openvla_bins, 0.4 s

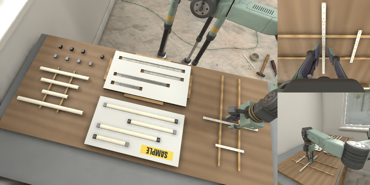R 394 126 702, -3 37 93, -23 90 -37, 26. Base. Camera 737, 3 -37 -93

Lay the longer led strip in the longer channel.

129 131 134 128 128 128 56 128 128 128
